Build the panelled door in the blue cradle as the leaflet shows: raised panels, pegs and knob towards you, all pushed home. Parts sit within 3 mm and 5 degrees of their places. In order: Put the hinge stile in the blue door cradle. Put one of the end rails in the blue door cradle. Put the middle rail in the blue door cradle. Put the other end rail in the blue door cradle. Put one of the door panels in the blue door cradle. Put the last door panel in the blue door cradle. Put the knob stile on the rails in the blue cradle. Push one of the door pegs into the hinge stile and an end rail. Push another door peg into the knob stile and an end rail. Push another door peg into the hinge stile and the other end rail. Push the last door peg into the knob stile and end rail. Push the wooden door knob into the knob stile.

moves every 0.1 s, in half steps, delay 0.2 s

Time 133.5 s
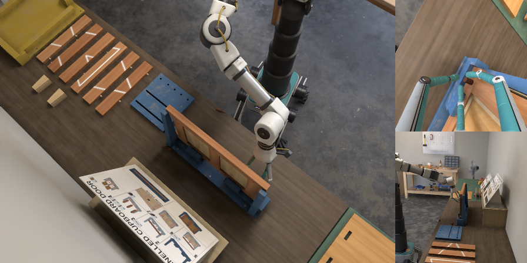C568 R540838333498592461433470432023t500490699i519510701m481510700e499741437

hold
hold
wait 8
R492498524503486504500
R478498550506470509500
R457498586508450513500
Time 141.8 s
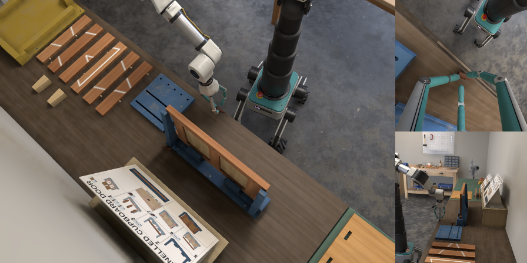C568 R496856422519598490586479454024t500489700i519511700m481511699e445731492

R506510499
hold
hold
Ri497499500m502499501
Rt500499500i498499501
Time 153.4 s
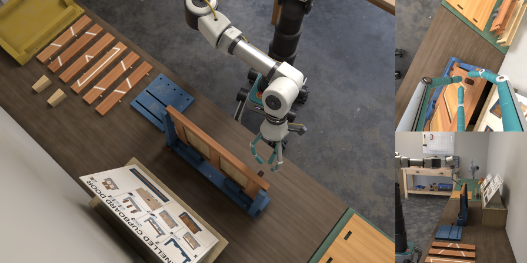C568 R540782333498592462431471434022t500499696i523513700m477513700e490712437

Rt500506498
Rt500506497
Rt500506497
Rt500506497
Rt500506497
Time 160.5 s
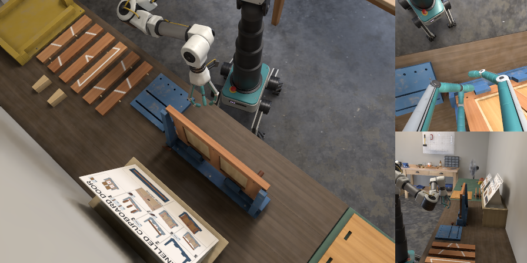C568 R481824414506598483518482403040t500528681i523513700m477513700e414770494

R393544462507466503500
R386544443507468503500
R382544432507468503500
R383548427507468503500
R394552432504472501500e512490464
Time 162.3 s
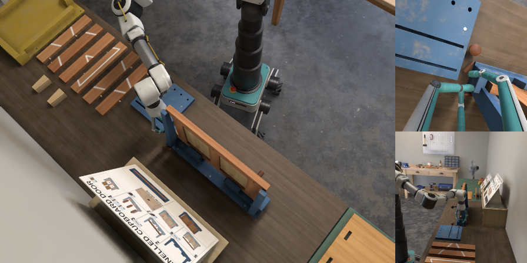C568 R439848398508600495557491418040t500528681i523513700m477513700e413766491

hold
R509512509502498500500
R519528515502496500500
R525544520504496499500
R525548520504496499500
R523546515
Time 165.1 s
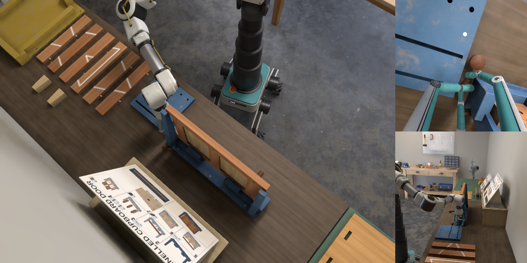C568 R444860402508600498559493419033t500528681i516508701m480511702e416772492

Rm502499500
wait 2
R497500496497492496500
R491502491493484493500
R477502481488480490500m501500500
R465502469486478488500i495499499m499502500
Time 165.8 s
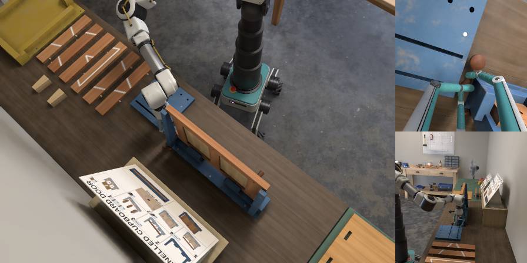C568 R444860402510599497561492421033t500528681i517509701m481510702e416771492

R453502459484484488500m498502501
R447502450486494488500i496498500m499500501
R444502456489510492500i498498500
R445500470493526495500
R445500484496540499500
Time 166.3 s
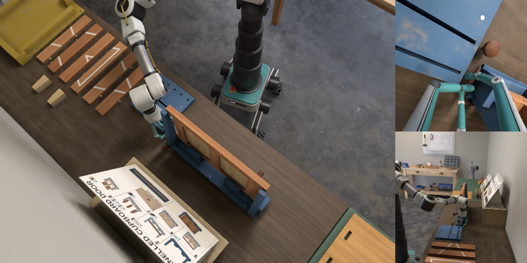C568 R436861394519598489567479429027t500528681i512508700m485510701e416771492

R449500496498548500500m498499500e492500511
R452498506502554502500m499499500e489496518
R457498513504554501500
R466498514504548501500m499499500
R474498514504540501500m500499500
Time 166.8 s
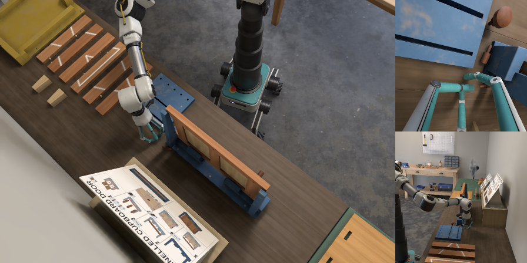C568 R425861390516597482546477414026t500528681i511507700m486510700e415771494

R483498511502526502500
Rm500499500
R500498502m500499500
Rm501499500
hold
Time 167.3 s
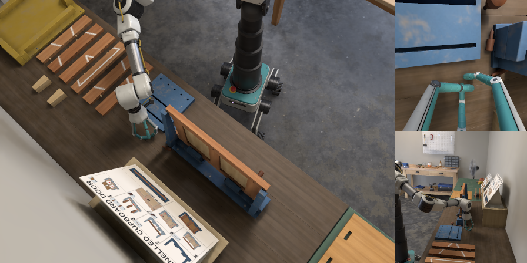C568 R419861393510598481522479405025t500528681i511507700m487510700e413771497

hold
R504482501
R504466501m501499500
R502458500502508498500
R504460499503518493500
R505468495506534487500
R507472491509552480500
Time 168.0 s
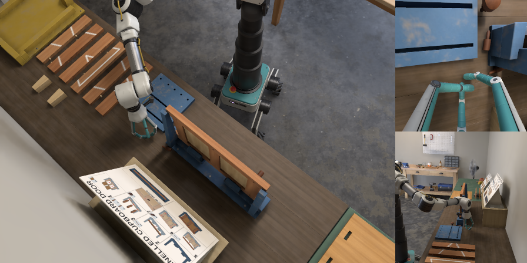C568 R419857393510598481521479404024t500528681i511507700m488509700e412769497

R508482489514576472500
R512486484517592467500
R512492486521594464500e514506475
R512494484521588466500e514502473
R510496486524584470500
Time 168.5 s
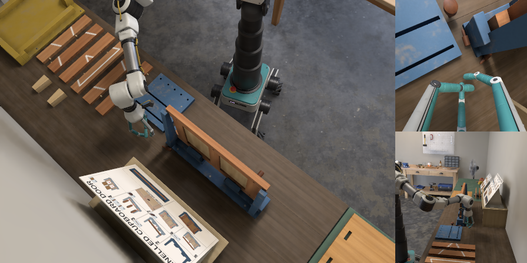C568 R421852390519597482469489406024t500528681i511507700m488509700e414770494

R512496486526582472500
R512496488528580471500
R512496486528580471500
R510498488530580471500
R510498488530580471500
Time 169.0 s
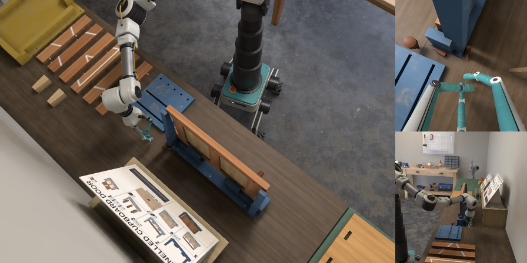C568 R424852387531594485420517442024t500528681i511507700m488509700e418771488

R510498488532578473500
R512498488534576472500
R512496486536576472500
R512498488538574474500e522488460
R509496491535564476500
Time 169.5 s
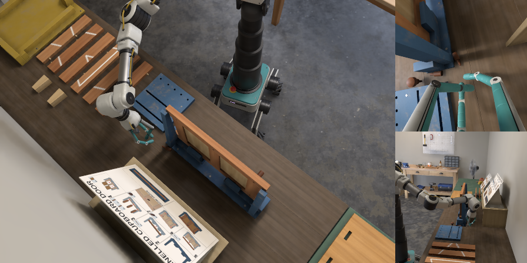C568 R426852384541590485409541495024t500528681i511507700m488509700e421772483

R509496493529550481500
R506496497519532489500
R506496499
hold
hold
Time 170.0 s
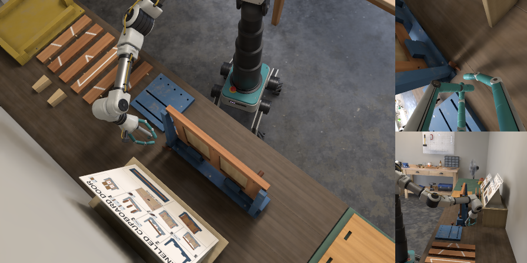C568 R428851382550586486426550545024t500528681i511507700m488509700e425770477

hold
Rt500494504i501500499m499498499
Ri502501499m499499499
Rt500493504i502501500
Rt500493504
Rt500493504
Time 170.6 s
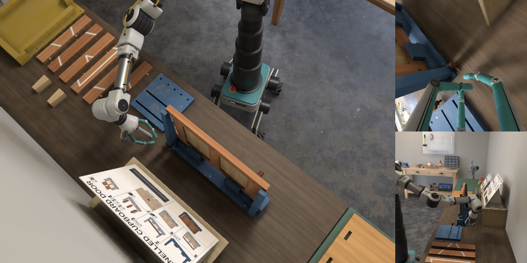C568 R428851382549586486426550546021t500522685i512507699m487507699e425770477

Rt500493504
Rt500493503
Rt500493503
Rt500493503
Rt500493503
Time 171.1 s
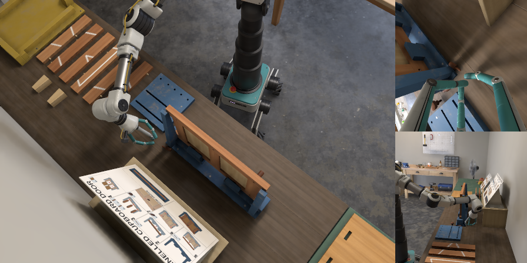C568 R428851382549586486426550546014t500511691i513508699m487508699e425770477

Rt500493503
Rt500493503
Rt500493503
Rt500493502
Rt500494501
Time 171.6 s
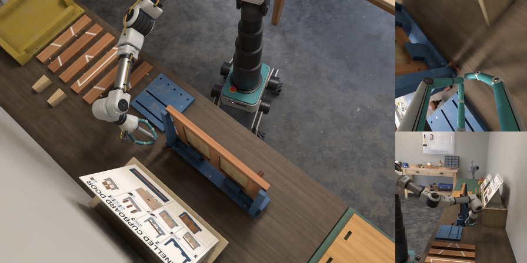C568 R428851382549586486426550546007t500500696i513508699m487508699e425770477

Rt500495501
Rt500495501
Rt500494501
Rt500495501
Rt500495501
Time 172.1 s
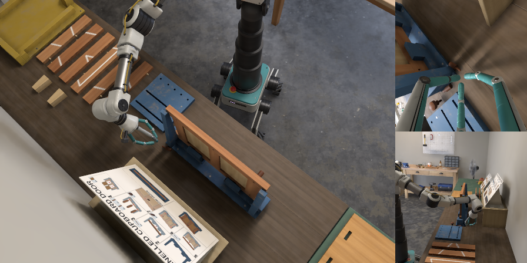C568 R428851382549586486426550546014t500489698i513508699m487508699e425770477

Rt500495500
Rt500495500
Rt500495500
Rt500494501
Rt500494501
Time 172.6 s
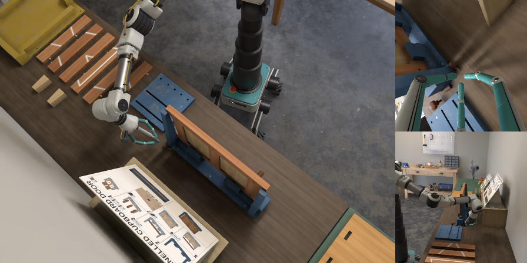C568 R428851382549586486426550546019t500482699i513508699m487508699e425770477

Rt500494500
Rt500495500
Rt500495500
Rt500494500
Rt500495500
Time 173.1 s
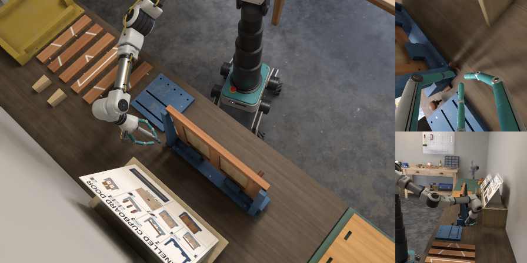C568 R428851382549586486426550546026t500472700i513508699m487508699e425770477

Rt500495500
Rt500494500
Rt500494500
Rt500495500
R506498499t500495500
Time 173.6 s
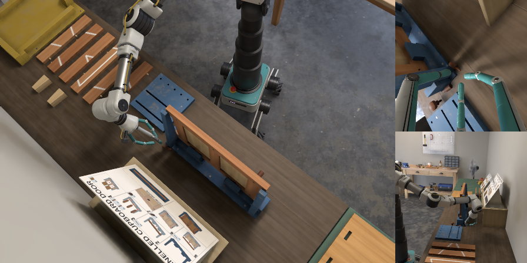C568 R428851382549586486426550546032t500462700i513508699m487508699e425770477

R517504493500498500500t500495500
R530510483500496500500
R543518475502494500500
R550524470
R539528480502496500500
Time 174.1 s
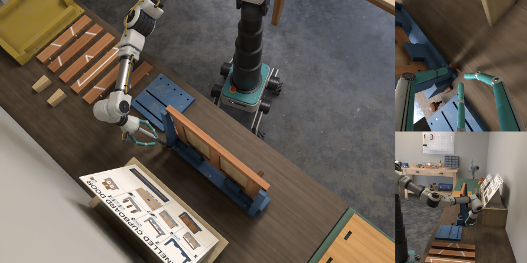C568 R431853380550586487426550545037t500455700i513508699m487508699e428770473

R525530492
R511522502
R505514505
hold
R505500503
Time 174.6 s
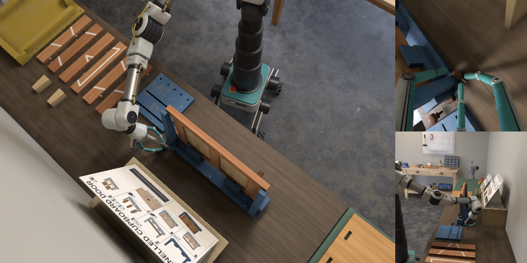C568 R436859377551586489425550544037t500455700i513508699m487508699e435771467

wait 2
Ri501501501
Ri502502501
hold
R505496505i503503501
hold
Ri503503501
Rm498499501
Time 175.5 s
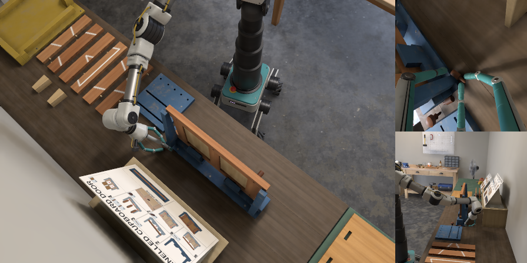C568 R436860377550586489425550544037t500455700i513507700m487508699e435771467

hold
Rm497498502
Ri497500501m501496501
R505498503m501495501
hold
Rm501495500
Ri499501500m502496500
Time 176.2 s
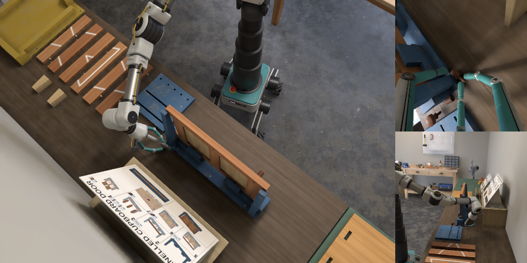C568 R436860377550586489425550544033t500455700i511507700m490505700e434771467

Rm503497500
Rm505500499
Rm503501499
Rm505503499
Rm504504499
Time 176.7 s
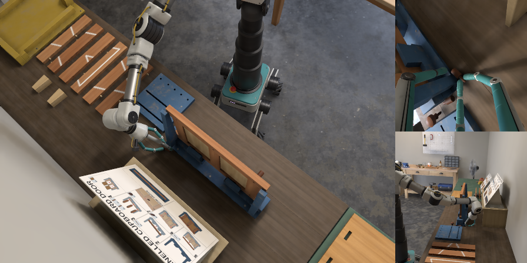C568 R436860377550586489425550544030t500455700i510507700m493501700e435771467

hold
hold
hold
R495498507m502499499
R486498512498502500500m502498499
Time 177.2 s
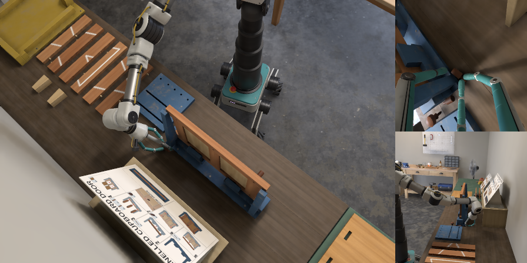C568 R436860377551586489425550544030t500455700i511507700m495504700e435771467

R471496519m502498499
R461496524498502502500m501498500
R452496528497494507500i499501501m499499501
R446496531496484513500m498501501
R439496534497472517500i499500501
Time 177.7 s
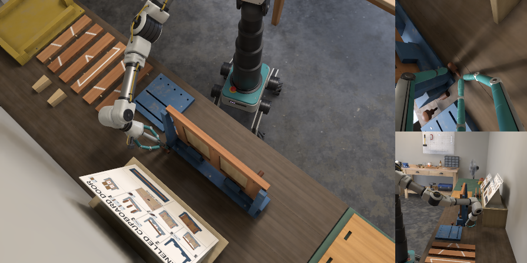C568 R430860380549586488425549543028t500455700i509507700m496502699e432771470

R435494537497464521500i499500500
R437494534498458523500
R443494533498454523500i499501501
R452494532495452521500i498501501
R460494529493448519500
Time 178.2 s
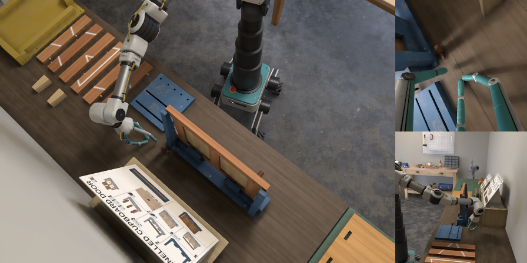C568 R415860387539592497410539520027t500455700i507505700m494503700e432766467

R464496528493446517500i498500500
R466496526494448515500
R471496523496454513500
R479494520498464511500
R490496514497476507500i498500501
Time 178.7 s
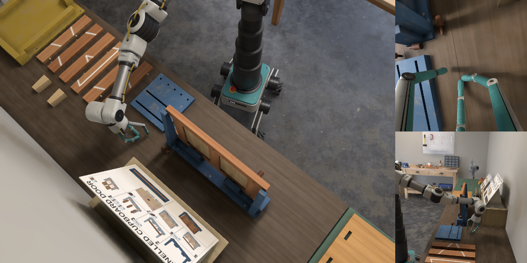C568 R406860392528596504405529486026t500455700i505505701m494503700e431765466

R498496511e496494501
Ri498500500e497494496
hold
hold
hold
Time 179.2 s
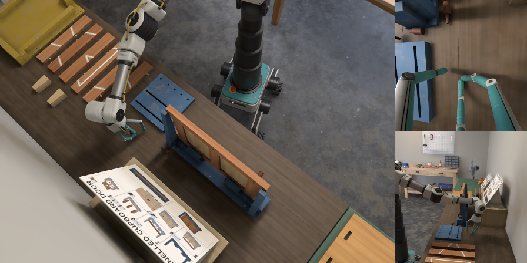C568 R403860394524597506407525473026t500455700i505504701m494503700e430764467

R507480503
R509464503500504500500
R520452497501518496500
R533454491502534489500
R551468480505554481500
R564482472506568475500
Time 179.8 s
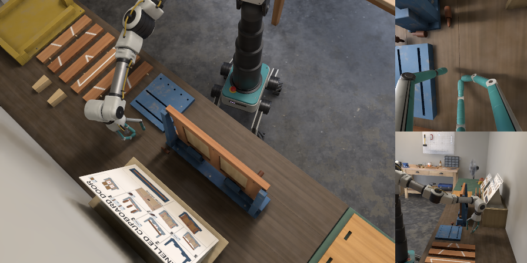C568 R404855393526597505406526478026t500455700i504505701m494503700e426763471

R574490468509574468500
R574492468511574468500
R565494474513564470500
R553496479512552474500
R532494487507532483500
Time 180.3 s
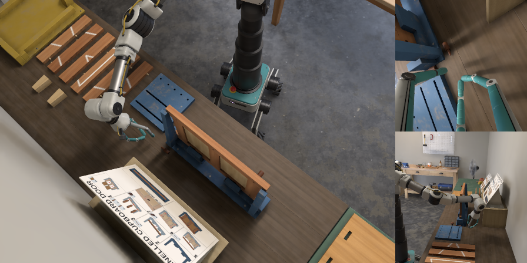C568 R417852387542591495412542522026t500455700i504505701m493503700e426766472

R517496495
hold
hold
R505496503
hold
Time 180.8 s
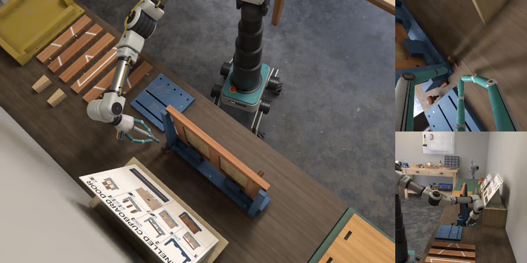C568 R424851383551585489425550544026t500455700i504505701m493503700e427768472

hold
Rt500507499i503500499m498502499
hold
Rt500506500i503500499m498502499
Rt500504500i503501499m497502499
Rt500504501m496502500
Rt500504500i503501499m496502500
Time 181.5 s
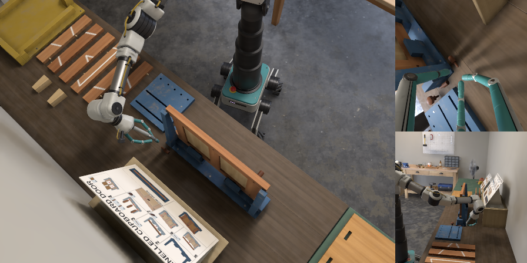C568 R424851383551585489425550543025t500463699i508505700m491505698e427768473

Rt500504500i503501499m495503501
Rt500505500i503501499m495503501
Ri504502500m495503501
Ri504503500m496502500
Ri505503501
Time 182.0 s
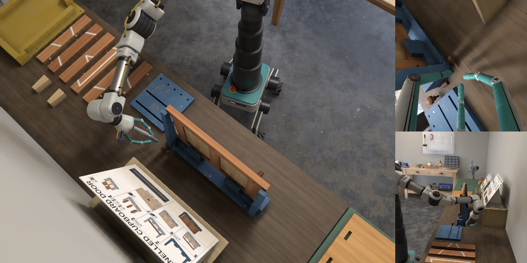C568 R424851383551585489425550543029t500470700i512507699m484509699e427768473

Ri505503501
hold
hold
R517498493498498500500
R534502483494496503500e508500489
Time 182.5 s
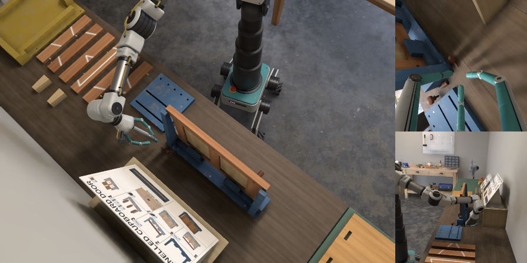C568 R424851383551585489425550543035t500471700i518511700m481511699e427768473

R554506467490492504500
R566510459488488504500
R572512456488488504500
R568514457488488504500
R550522470490492504500
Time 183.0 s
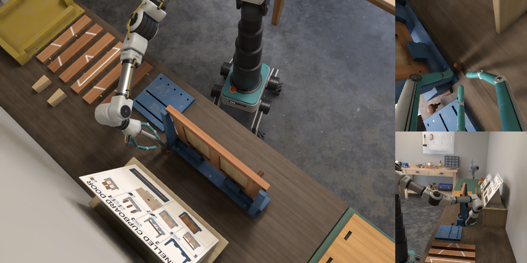C568 R432853377550586487422551537035t500471700i519511700m481511699e429769471

R530528485
R514526498
R506518501
hold
hold
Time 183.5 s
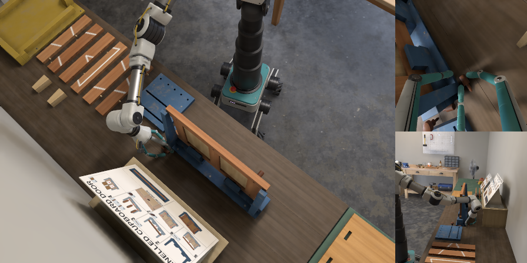C568 R440859371550586485420552531035t500471700i519511700m481511699e436771466

hold
Ri501501500
hold
hold
Ri497499501m503499501
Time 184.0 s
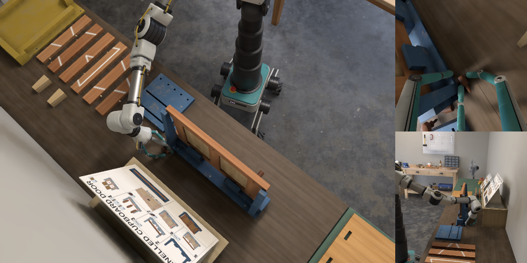C568 R440859371549586485420551531035t500471700i519511700m481511699e437771466

hold
Rm503499501
Ri497499501m502498501
Ri497498501m503498501
R505496503m503498500
Ri496498500m505497499
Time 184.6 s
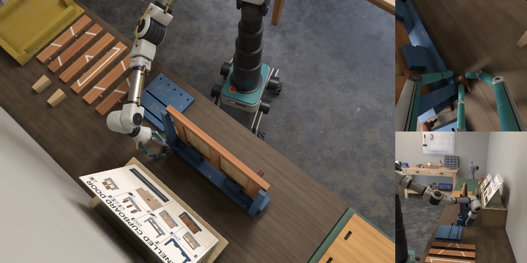C568 R440859371549586485420551531030t500471700i515509701m485509701e436771466

Ri496498499m505497499
Rm506497499
Rm505499499
Rm504500499
Ri495500499
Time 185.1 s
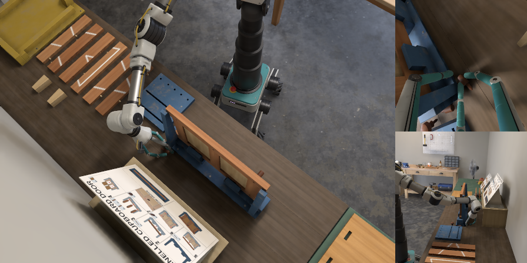C568 R440859371549586485420551531026t500471700i514507702m487506701e436771466

hold
hold
R503492504
R499488506500498500500
R482486517
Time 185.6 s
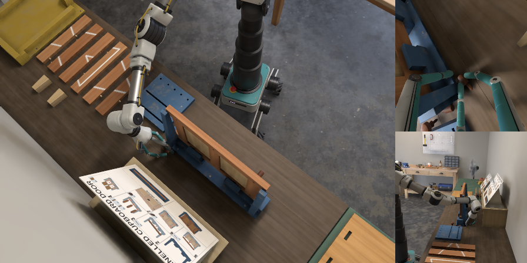C568 R440859371549586485420551531027t500471700i514507702m487507701e436771466

R464486530500496502500
R448490543499488506500
R441492550498480512500
R436492555499474516500
R438492554499470518500e472482515
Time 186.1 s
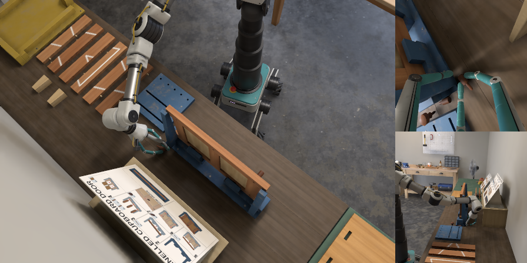C568 R435858375549586487418551528027t500471700i514507702m487507701e433771469

R440494554499466518500
R445494549499460520500
R449496547499454522500
R452498544500450524500
R458500541499450522500
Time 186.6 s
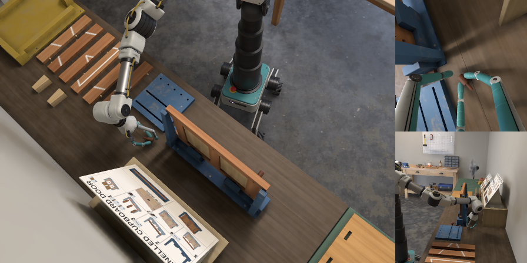C568 R420857387539592495408540508027t500471700i514507702m487507701e427769474

R465502536501456520500
R478502526500470514500
R490506514501484508500
hold
hold
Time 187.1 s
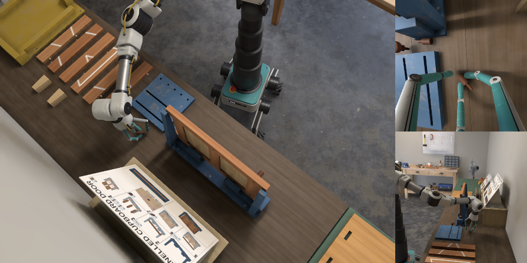C568 R410858395525597506406525476027t500471700i514507702m487507701e424767476

hold
hold
Ri504502500m497502499
Ri503502499
hold
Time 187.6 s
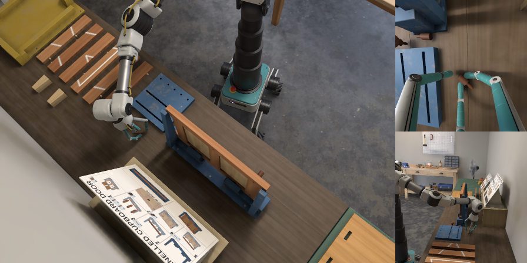C568 R409859396523597507407524474027t500471700i514507702m487507701e424768476

R503498504498500500500i503502499m496502500
Rm496502500
Ri502502499m497502500
R504496501
hold
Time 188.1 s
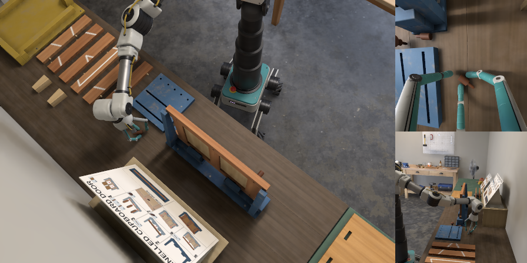C568 R409860396523597506407524474035t500471700i519510700m481510700e424768477

hold
hold
hold
R502496502
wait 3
R502484502
R502474502
R502462502499502508500
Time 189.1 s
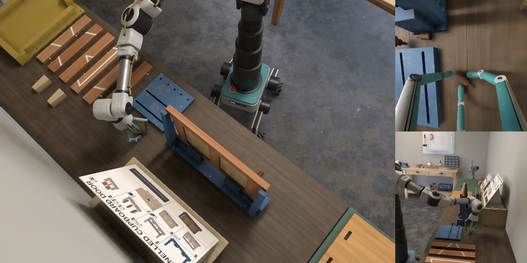C568 R409859396523597506407524474036t500471700i519511700m481511700e424768476

R503458506497504519500
R503458508495506531500
R504460510490506540500e462498555
R503462508489508546500e467496550
R505464507487508547500m500500499
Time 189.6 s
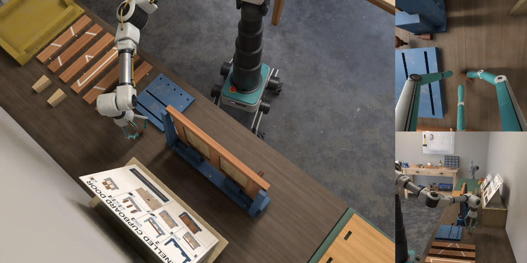C568 R408852396511599504404512476036t500471700i519511700m481511700e419767482

R505470505490508540500
R505478505491506532500
R503486504
R502492502497502509500
hold
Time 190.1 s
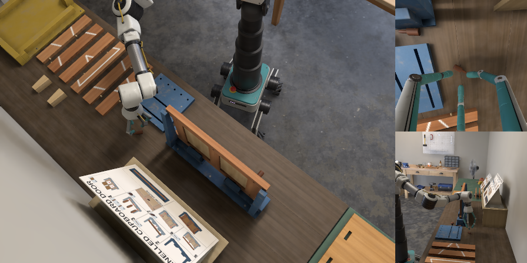C568 R406846397480598496404480481036t500471700i519511700m481511699e414767491

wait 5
R502498502
hold
hold
Rt500502501
hold
Rt500502501
Rt500503501
Rt500503500
Rt500504500
